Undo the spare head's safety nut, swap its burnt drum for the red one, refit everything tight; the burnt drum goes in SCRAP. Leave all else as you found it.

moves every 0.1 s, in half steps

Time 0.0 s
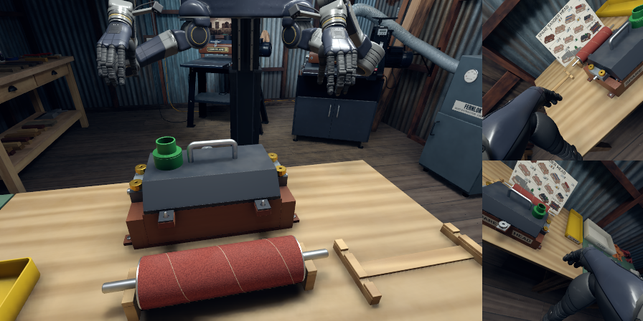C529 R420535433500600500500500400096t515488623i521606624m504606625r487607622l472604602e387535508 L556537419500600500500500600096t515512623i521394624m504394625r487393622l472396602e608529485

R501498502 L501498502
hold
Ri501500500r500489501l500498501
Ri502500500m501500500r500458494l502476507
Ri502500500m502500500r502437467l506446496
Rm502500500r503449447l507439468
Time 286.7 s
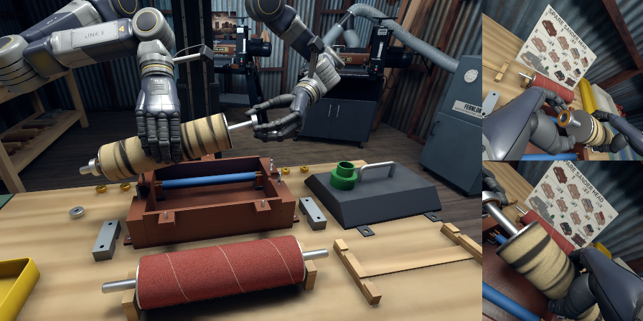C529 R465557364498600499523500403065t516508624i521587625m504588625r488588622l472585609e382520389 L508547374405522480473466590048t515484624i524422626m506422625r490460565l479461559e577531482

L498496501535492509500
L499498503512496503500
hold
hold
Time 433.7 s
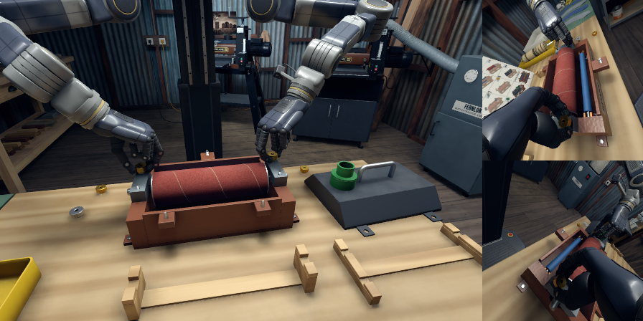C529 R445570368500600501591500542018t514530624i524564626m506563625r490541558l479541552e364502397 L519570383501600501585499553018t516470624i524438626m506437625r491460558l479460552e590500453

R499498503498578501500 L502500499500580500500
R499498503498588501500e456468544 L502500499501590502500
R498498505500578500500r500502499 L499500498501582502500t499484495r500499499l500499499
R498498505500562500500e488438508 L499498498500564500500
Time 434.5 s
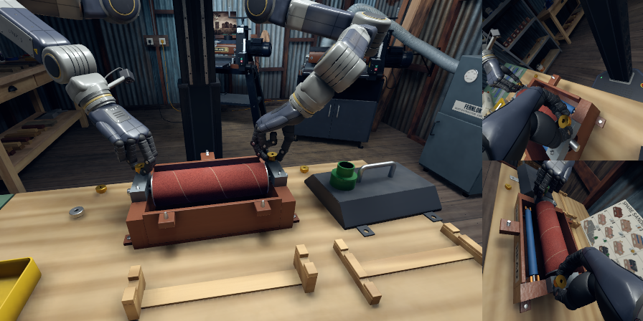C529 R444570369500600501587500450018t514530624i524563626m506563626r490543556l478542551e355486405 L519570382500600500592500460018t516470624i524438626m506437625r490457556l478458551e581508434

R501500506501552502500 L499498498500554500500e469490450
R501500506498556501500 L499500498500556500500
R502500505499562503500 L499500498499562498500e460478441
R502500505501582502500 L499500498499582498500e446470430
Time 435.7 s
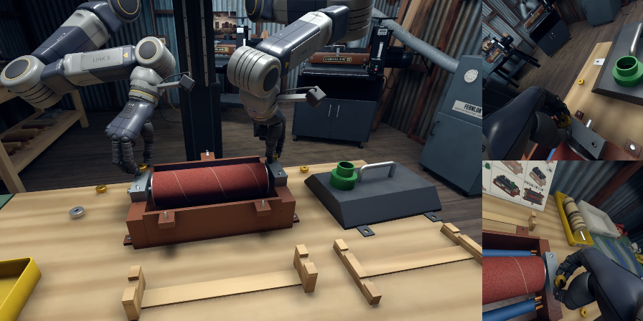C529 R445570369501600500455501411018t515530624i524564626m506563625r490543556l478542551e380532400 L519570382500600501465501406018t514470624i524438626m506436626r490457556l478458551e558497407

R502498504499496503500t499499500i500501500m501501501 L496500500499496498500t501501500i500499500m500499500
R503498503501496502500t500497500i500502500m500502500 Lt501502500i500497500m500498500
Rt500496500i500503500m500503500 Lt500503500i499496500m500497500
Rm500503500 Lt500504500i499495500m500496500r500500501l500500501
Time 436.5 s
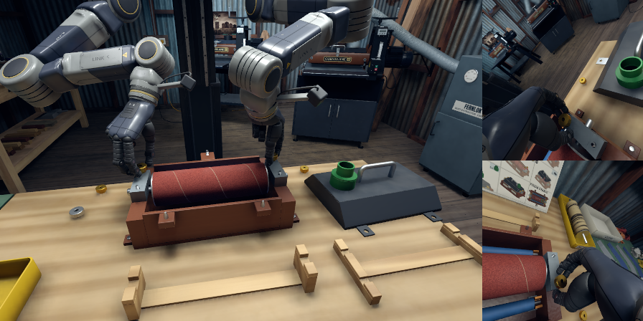C529 R445570369501600500464500407028t514526624i524568626m506569626r490542556l478541551e379531400 L518571382500600500474500403029t515475625i524431625m506431625r490459561l478460556e558498407

R499498503500426500500t501500500m500500499r500498506l500499504 L502498504500428500500r500500504l500500503e530514524
R497500503500406500500r500499504 L501498502500406500500r500500502l500500502
R497498503499396498500i500500499r500497505l501499506e404408545 L501500502500396500500r500500502e554522548
R497498503499392498500r500498504 L502500504498394501500r500500502
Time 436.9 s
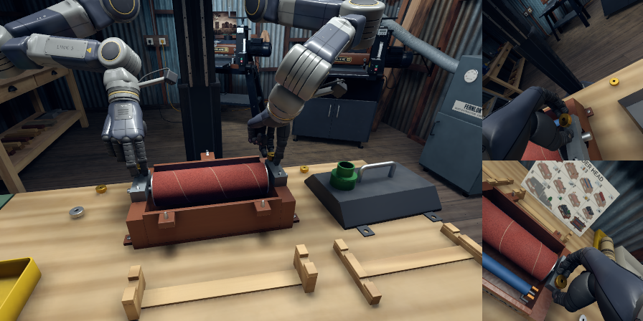C529 R445570369500600500534500406028t515526624i524568625m506569625r490540562l478540557e360516407 L518571382501600500544499410029t515475625i524431625m506431625r490460565l478460558e567502414

R499498503499400498500l501499504e447376515 L502498504498402501500r500500502l501500501e560516565
R500496500499426498500 L502498504500426500500
R499496498499450498500r500501501 L502498504500450500500
R500500500499458498500r500501501 L501500502500460500500l500501501
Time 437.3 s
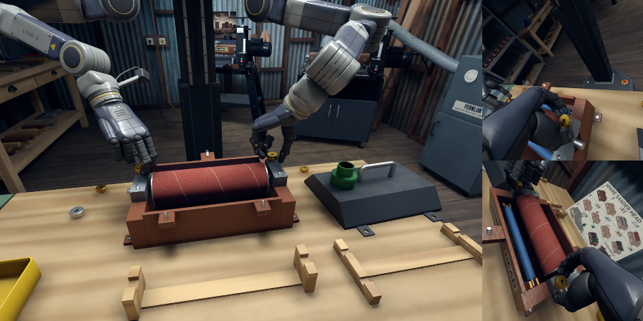C529 R445570369500600500577500436028t515526624i524568625m506569625r490539565l479539559e353493407 L519570382501600500583499444029t515475625i524432625m506431625r490459566l479460559e577505426

R498500501499460498500r500501501e524410470 L501500502498462501500
R498498501499460498500r500501501e530416469 L499498503498462501500e521502532
R499498498499462498500e517462484 L500498504500462500500
R500498500498464501500e492526506 L502498504500462500500
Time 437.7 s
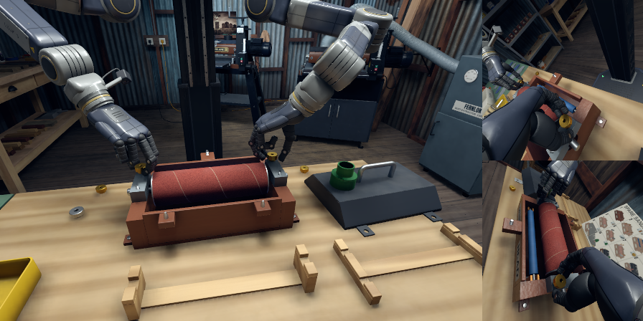C529 R444570368501600500592499461028t515526624i524568625m506569625r490540566l479539559e358478402 L519570382501600500596499471029t515475625i524432625m506431625r490460566l479461560e581506434

R502498504500464500500 L501500502498462501500
R500498504500462500500e482582519 L499500503500464500500
R499498503499462498500e491580515 L499498503500464500500
R499500503500458500500e501578508 L499500503499460498500
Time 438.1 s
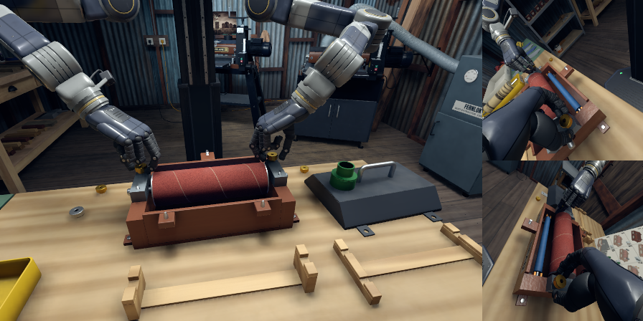C529 R444570369502600500599498488028t515526624i524568625m506569625r490540566l479539559e354494406 L519570382501600500600499500029t515475625i524432625m506431625r490460566l479461560e585506441

R501500502500436500500 L500500504499438498500
R503500501500414500500 L501500502497416499500e526468552
R503500501497414499500 L503500501498414501500e523442536
R500500500497426499500 L503502501500426500500e512454517
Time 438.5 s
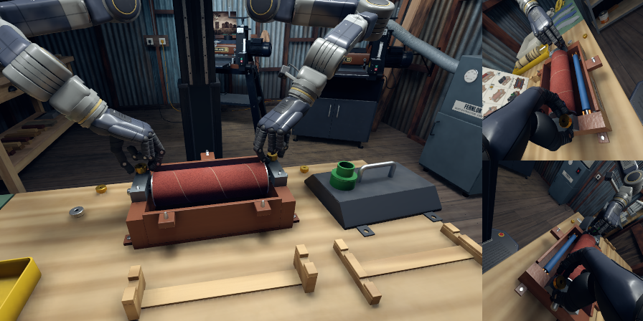C529 R445570369502600500589498545028t515526624i524568625m506569625r490540566l479539559e361504400 L519571382502600501584498555029t515475625i524432625m506431625r490460566l479461560e590499450

R498500501500432500500 L497500503500434500500e505502520
R498500501500432500500 L495498504498432501500e497564537
R501498502498430501500 L497498503498428501500e486598537
R502498504498426501500 L501498502498426501500
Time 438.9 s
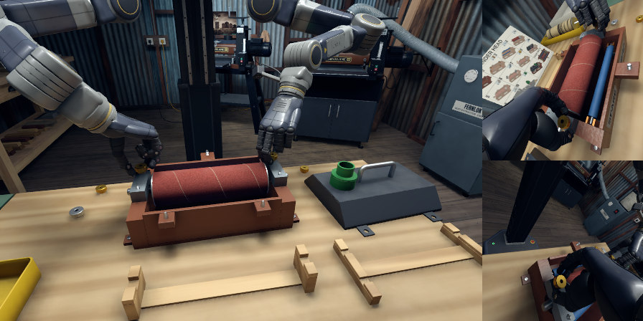C529 R445570368502600501554498584028t515526624i524568625m506569625r490540566l479539559e372504390 L518571383501600501545499589029t515475625i524432625m506431625r490460566l479461560e589509457

R501500502498416501500e574480451 L502498499499416498500
R500500500498404501500e585470451 L501498497499402498500t500498500
R500498500498396501500t500504500i500496500m500496500 L499498498499392498500t500494500i500505500m500504500
R501500502498394501500e578480469 L497500499499390498500
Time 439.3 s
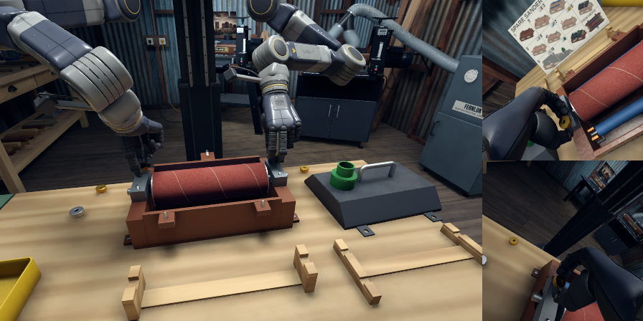C529 R445570368501600501483499598024t515527624i524567625m506567625r490540566l479539559e389499380 L518570382500600501473499596024t515472625i524434625m506433625r490460566l479461560e578530453

R499500503500400500500t500504500i500496500m500496500 L498500501499398498500t500497500i500505500m500505500
R499498503500410500500t500504500i500501500m500495500e550474484 L499500503501410497500t501500499i500505500m500505500
R501498502500460500500t500499500 L499502503501458497500i500505500m500499500e461520463
R501500502500528500500t500503499i499498499m500499499 L499502503501528497500t501494499i500501500m500501500
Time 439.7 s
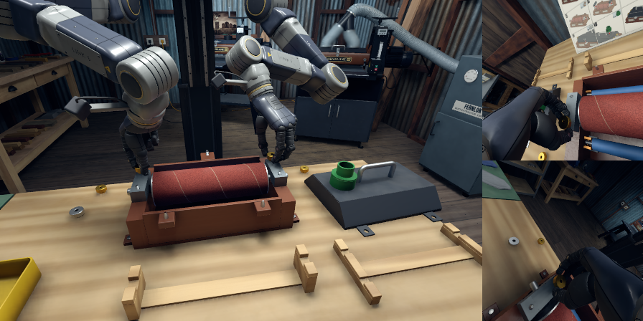C529 R445570368501600502442499582022t515529624i524567625m506564626r490540566l479539559e400495377 L518570382500600500434500575022t515473624i524439626m506435625r490460566l479461560e563541441

R498500501500578500500t500509498i499495499m500497498r500500497l500500498 L500500504501578497500t501487497i499503498m500504498r500500498l500499498e569454550
R497500503500600500500t501510497i499494499 L500500504502600499500t501481495i499505497m500507497r500500497l501500497
R499500503500608500500t502510497m500494498r500500497l501500497e425522529 L502500504502608499500t500481494i499508497m500508496l501499497e584418570
R499498503500608500500t502511497r500500497 L502500504502610499500t500482495m500508497r500500497l501499497
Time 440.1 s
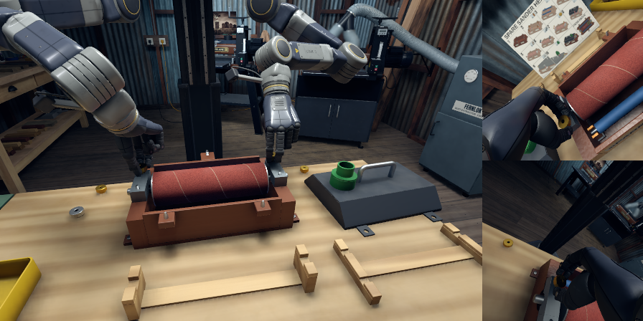C529 R445570368501600500514499599019t515530624i523565625m506564625r490540563l479539557e387499381 L518571383502600501503499600018t516470624i524438625m506436625r490460564l479461557e580529454

R497498503502600499500t502513497i499494499m500494498r500500497l501501497e420516542 L502500504501602502500r500500497
R497498503502584499500t502514496i499493498m500493497r500500497 L501500502501586502500r500500497l500500498
R499498503500574500500t502515495r500500497l500500498e438508543 L503500501501576502500t500484495r500500497l500500498
R499498503500572500500t503517495i499492498m499491497l500500498 L503500501501572502500
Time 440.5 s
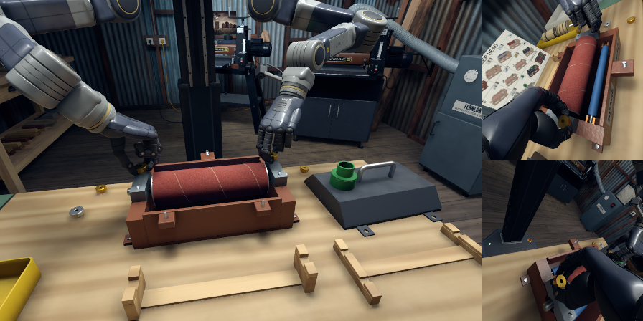C529 R445570368501600500570499571018t515531624i524564625m507564625r491540559l479540554e371502391 L519571383502600501562498578018t516469624i524438625m507436625r490460560l479460554e589507456

R499498503500570500500m499492497r500501497l500500498e447500544 L502500499498570501500r500499497l500499498
R500498504500568500500 L504498498498568501500e494502476
R500498504500572500500 L504498498500574500500e482548475
R499500503500584500500r499501499l500501499 L501500497501588502500t499484495r499499498l500499498
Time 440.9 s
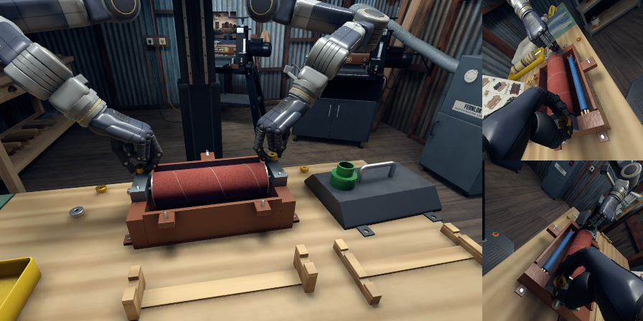C529 R444570368501600500597499523018t515531624i524564625m506563625r491541557l479540552e360501401 L519571383502600500594498534018t516469624i524438625m507436625r490459558l479459552e589506452

R499500503500588500500e458464543 L501500497501590502500
R500498504500572500500e476442520 L499498498501574502500
R499500503500554500500t502516495r500502499l500501499e497434497 L499498498500556500500
R499500503500548500500 L499498498500548500500
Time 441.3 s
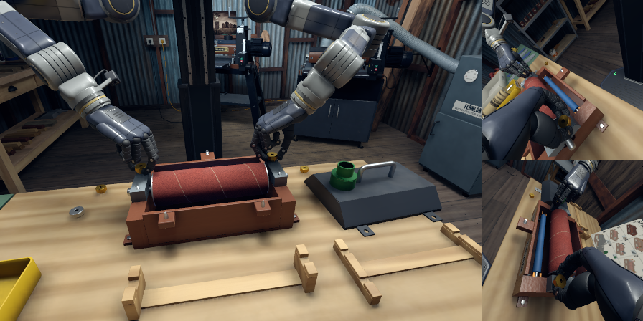C529 R444570368501600500596499472018t515531624i524564625m506563625r490543556l478541551e354490406 L519571383501600500599499483018t516469624i524438625m507436625r490458556l478458551e584509440

R500498504500546500500e506458493 L499498498500548500500
R501500506502546499500e493516508 L499498498500550500500
R501500506502548499500 L499498498500550500500
R500498504500552500500 L497498499500552500500
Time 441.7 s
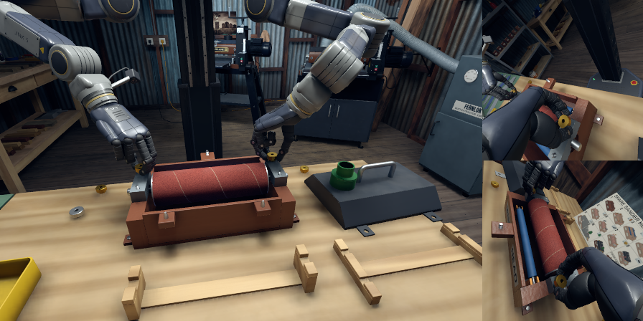C529 R444570369502600500580499441018t513531624i524564625m506564625r490543556l478542551e353490407 L519571382501600500586499449018t516469624i524438625m507436625r490458556l478458551e579508431

R502500504501554502500 L497498499500552500500e469486450
R502500504501562502500 L497498499500562500500e463472442
R502500504501584502500t505516495i499492497 L497500499500584500500e446470428
R503498501501604502500 L497498497500602500500
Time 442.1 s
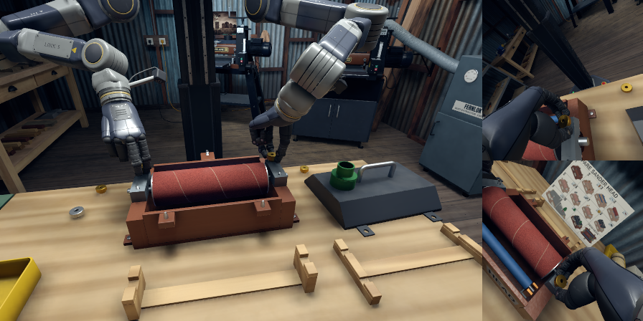C529 R445570369501600500537500407018t514531624i524564625m506564625r490543556l478542551e355512411 L519571382501600500547499411018t516469624i524438625m507436625r490458556l478458551e571504419

R503498501501610502500e593608458 L497498497500610500500e431478435
R502498504501606502500e603576442 L496498500503608501500
R502498504501596502500 L496498500503596501500e448470458
R502498504501562502500t502510498i499495499m500495499 L496498500500562500500t499490497i499505498m500505498r500499500
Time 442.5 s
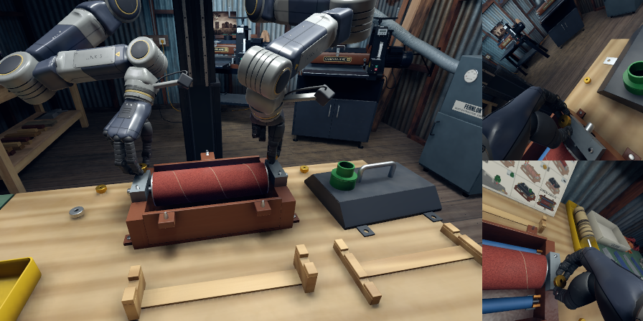C529 R445570369501600500466500406018t515531624i524564625m506564625r490543556l478542551e375530402 L519571382500600500475500403018t516469624i525437625m507435625r490458556l478458551e559498408

R502498504501496502500t500502500i500499500m500499500 L496498502500494500500t500498500i500501500m500501500r500499500e497494497
R499498503499438503500t500499500i500501500m500501500e437456515 L496498502500436500500t500501500i500499500m500499500r500501500e522508514
R499500503499406503500t500498500i500503500m500502500 L496498502498406501500t500503500i500497500m500498500r500501500
R499500503500394500500t500497500i500503500m500503500e402408544 L499500503498396501500t500504500i500497500m500497500e554522548
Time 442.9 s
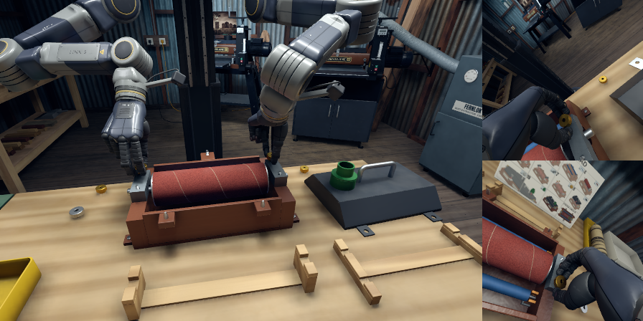C529 R445570369500600500513500401023t515528625i524566625m506566626r490543556l478542551e365523405 L518571382500600500524499403023t515472624i525434625m507433626r490459556l478458551e564499411

R498500505500390500500 L501500502500392500500
R497500503500400500500i500500499 L503498501500402500500i500498500m500499500r500500501l500500501e557518562
R498498501499424498500i500499500r500499501l500499501 L502498504500426500500i499499500r500501502l500502502
R499498498499444498500m500500499 L502498504500446500500i499499500r500500503l500502504
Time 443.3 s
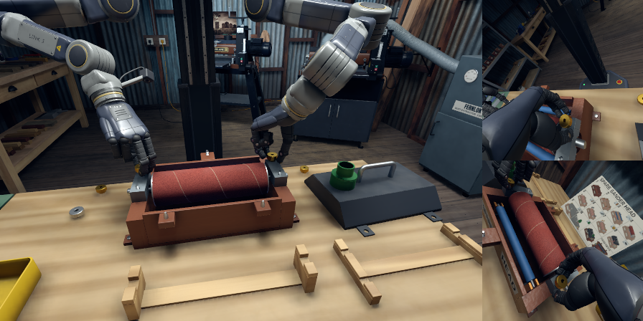C529 R445570369500600500572500430026t515527625i524567625m505568626r490543556l478541551e353499409 L519570382501600500579499438027t515474624i524432625m507432626r490459558l478459552e575503424

R497500499501452497500 L501500502498454501500r500501503l500501503e528504538
R498498501501454497500r500500501 L501500502498454501500r500501506l501501503
R499498498499458498500i500501500r500500501l501500501e523436474 L500498504500456500500l501500502
R499498498498460501500r500500501 L500498504500458500500r500500504
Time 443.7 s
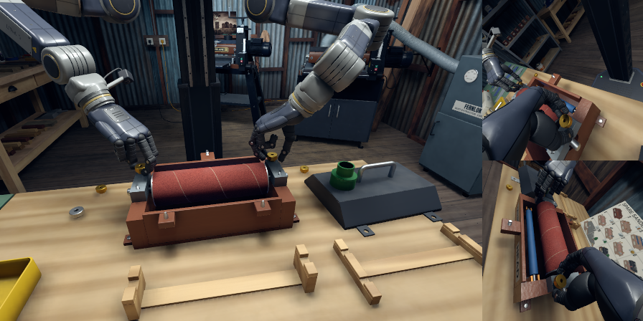C529 R444570369501600500591499458026t515527625i524567625m505568625r490542557l478541552e356481404 L519570382501600500595499469027t515474624i524432625m507432626r490460564l479460556e581504433

R501498502498460501500 L500498504500460500500r500500502l500500502
R502498504499458498500e491556509 L499498503500460500500r500500502e517496532
R499500503501458497500r500499502l500500501 L499500503497460499500l500500502
R499500503500448500500t500499500m501500500r500499505l500500503 L501500502497450499500
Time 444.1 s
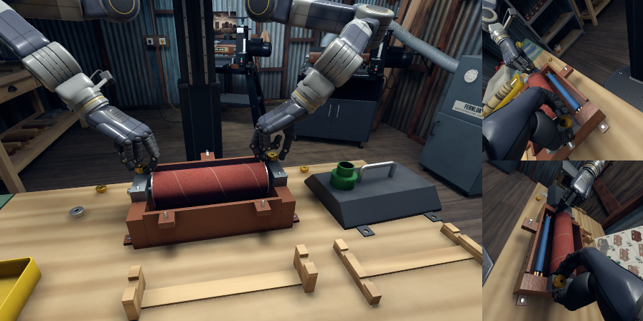C529 R444570369501600500599499489026t515526625i524567625m506568625r490542559l478541553e355490405 L519571382502600500600498500028t515474624i524432625m507432626r490460566l478460558e585504440

R501500502498424501500l500499503e524556476 L499500503500426500500l501500502e523484551
R503498501499410498500i500501500r500499505 L502500504500412500500m499500500e524450544
R503498501499424498500l500500502 L503500501498426501500
R500500500498442501500l500500503 L498500501498444501500
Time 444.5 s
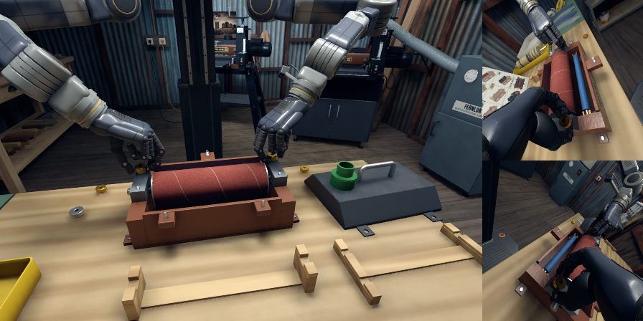C529 R445570369502600500589498545027t515526625i524568625m506568625r490540565l478540556e361500399 L519571382502600500584499554027t515474624i524432625m506432625r490460566l479461560e590496449

R498500501498450501500r500500502l500500502e538500463 L498498501500450500500e500444491
R499500503500452500500l500500502 L497498503500450500500e496444482
R499498503500452500500 L496498506500450500500
R501498502498448501500 L496498506500448500500
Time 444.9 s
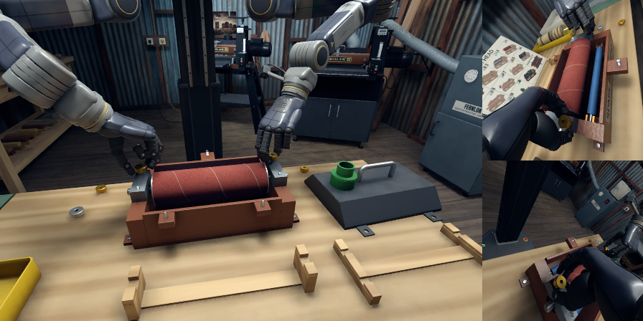C529 R444570368502600501566498575028t515526625i524568625m506568625r490541566l478540559e369500391 L518571383502600501559498581027t515474624i524432625m506432625r490460566l479461560e590488448

R501500502498446501500l501499501 L501498502500446500500
R501500502498446501500e549492467 L502498499498444501500
R501500502498430501500 L500500500497428499500
R500500500498408501500e581486457 L497500499499406498500e463610471
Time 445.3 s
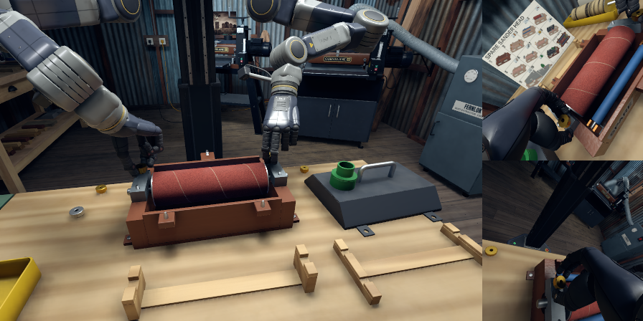C529 R445570368502600500521499598028t515526625i524568625m506568625r490540566l479539560e380499384 L518571383501600501512499599027t515474624i524432625m506432625r490460566l479461560e589507452

R501500502500396500500 L499498498499392498500
R501498502500392500500e582480467 L499498498499390498500e425592422
R501498502498400501500 L498500501499398498500
R499498503498412501500t500503500i500499500m500499500e554478484 L497500503499410498500t500498500i500502500m500502500
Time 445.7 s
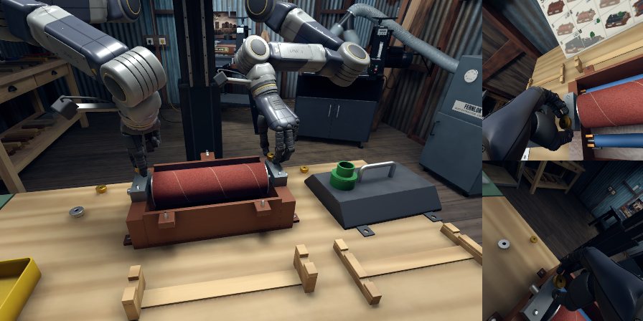C529 R445570368501600501447500585027t515526625i524568625m506568625r490540566l479539560e397495378 L518570382500600500438500579027t515474624i524432625m506432625r490460566l479461560e574527438

R499500503500442500500t500506500i500495500m500496500 L496500506501442497500t500495500i500505500m500505500
Rm500496500 L497500503t500495500i500505500m500505500
Rt500505500i500495500m500496500 Lt500495500i500505500m500505500
Rt500503499i499499500m500499500 Lt500498499i499502499m500502499
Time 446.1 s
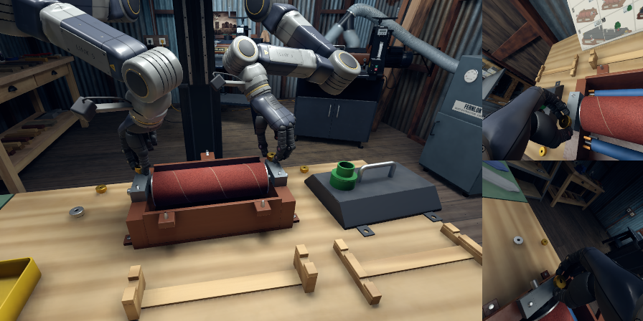C529 R445570368501600501433499574020t515529625i524565626m506565625r490540566l479539560e401493377 L518570382501600501426500567020t515471625i524436626m506436626r490460566l479461560e567532434

Rt501509497i499497499m500497499r500500498l500500499 L499502503500502500500t501491498i499504499m500504498r500499498l500500499
Rt502516495i499493498m499494497r500500497l500500497 Lt501484495i499507498m500507497r500500497l500500497
Rt502518494i499491497m499492497l501500497 Lt501482495i499508498m500508497
Rr500500497 Lt501482494i499509497m500509496r500500497l501500497
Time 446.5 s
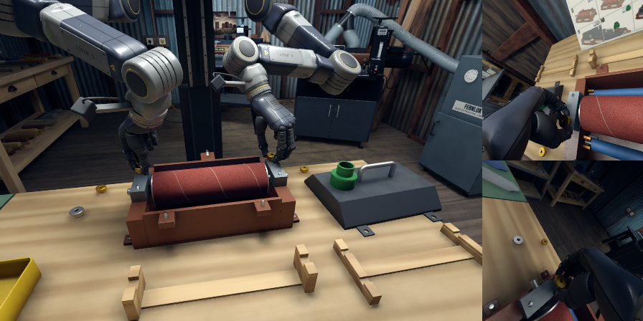C529 R445570368501600501433500574018t515531624i524564625m506564625r490540563l479539557e401493377 L518570382501600501426500567018t516469624i524437625m506436625r490460563l479460557e567532434

Rr500500497l501501497 Lm500509497r500500497
R498498505 Lr500500497l501499498
Rr500500497l500500498 Lr500500497l500500498
Rr499500497l500500498
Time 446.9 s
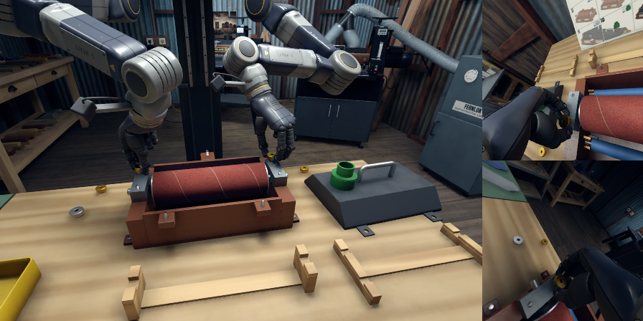C529 R445570368501600501433500574018t515531624i524564625m506564625r491540560l479540554e400493377 L518570382501600501426500567018t515470624i525437625m506437625r490460560l479460554e567532434

Lr500499497l500500498
Rr500501497l500501498
R500498504500512500500 L499498503500510500500
R499500503500542500500 L499498503500542500500r499499499l500499498e538470520
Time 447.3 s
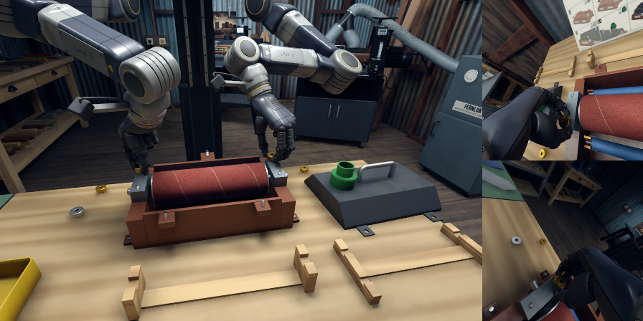C529 R445570368501600501439500579018t515531624i524564625m506564625r490541557l479541552e400493377 L518570382501600501431500572018t515469624i525437625m506436625r490459557l479460553e568532434

R497500503500574500500t501517495r499501499l500501499e465516509 L499500503500574500500
R497498503500594500500 L499500503501594502500
R497498503500604500500e430522525 L499498503501604502500i498508498r500499499l500499499e577414573
R497500503502608499500r500502499e421518534 L499500503500608500500
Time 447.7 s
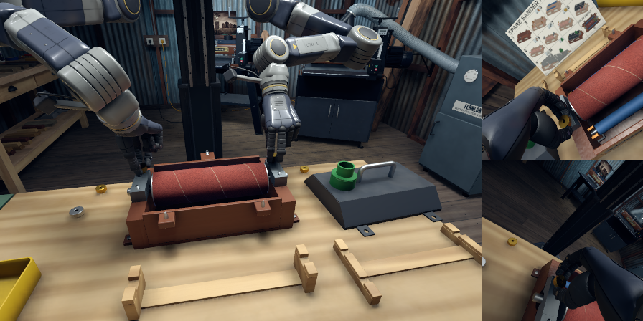C529 R445570368501600500507500600018t514531624i524564625m506564625r490542556l478541551e388497380 L518571383502600501497499600018t515470624i524437625m506436625r490458556l478458551e583517447

R497500503502602499500 L499500503501602502500
R498498505502582499500e432514539 L499500503501582502500
R498498505502564499500 L499500503501562502500
R500498504500556500500e453502532 L499500503501556502500
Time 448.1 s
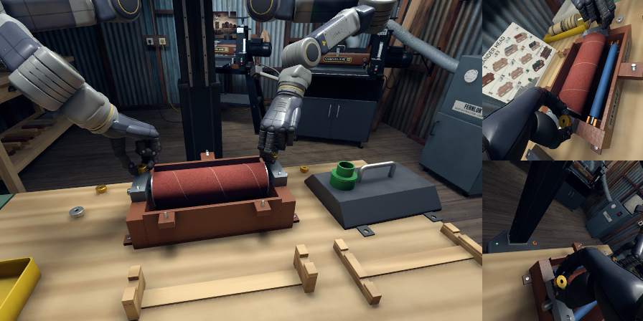C529 R444570368501600501561498579018t513531624i524563625m506564625r490543556l478542551e374500389 L519571383502600501553498585018t515469624i524437625m506436625r490458556l478458550e590494450

R500498504500552500500 L499500503501554502500
R500498504500550500500e461500531 L501500502500548500500e490452474
R500498504500548500500 L500500500500546500500
R500498504500546500500 L500500500500546500500
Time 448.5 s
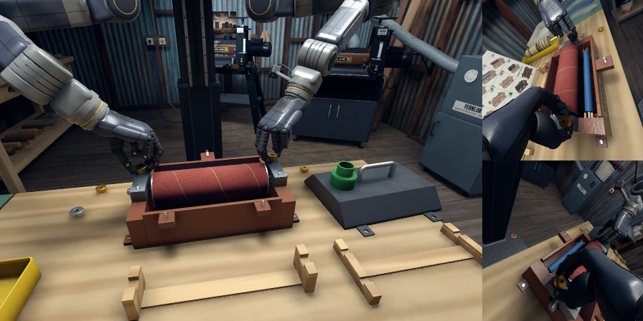C529 R444570369501600501586499551018t513531624i524563625m506564625r490543556l478542551e365500395 L519571382502600501580498561018t516470624i524437625m506437625r490458556l478458550e589484446

R500498504500544500500e469494529 L501500502501548502500
R499500503500556500500t504518495 L501500502501560502500
R499500503500578500500e459470540 L500500500500580500500e483562468
R499498503500582500500 L498498501500584500500
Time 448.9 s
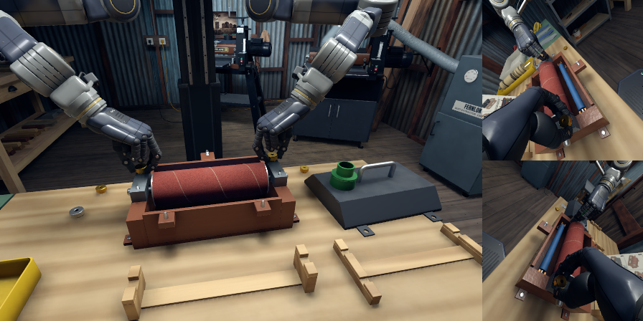C529 R444570369501600500600499503018t514532624i524564625m506565625r490543556l478542551e357497403 L519570382501600500599499514018t516470624i524437626m506437625r490458556l478458550e588496444

R500498504500560500500 L498498501500560500500e478524455
R500498504500538500500 L498500501500538500500
R499498503500528500500e507450490 L499498503500530500500
R499500503500526500500 L499498503500528500500
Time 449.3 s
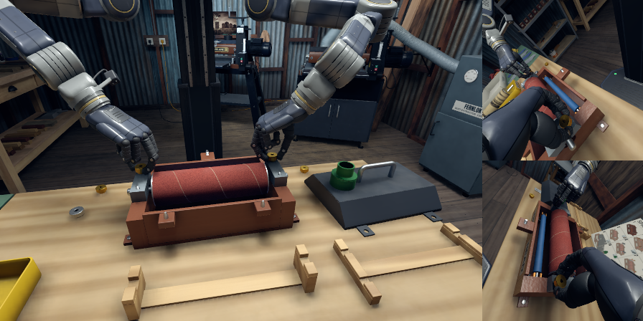C529 R444570369501600500597499474018t514532624i524564625m506565625r490543556l478542551e355487405 L519570382501600500599499485018t516470624i524437626m506437626r490458556l478458550e585500437

R501500502498528501500 L498500501500528500500
R499498503498528501500e530432478 L498498501500528500500
R499498503500528500500e532444479 L498498501499528498500e486494469
R501500506502530499500t503516495i498491498m500491497e504494498 L498498501499530498500
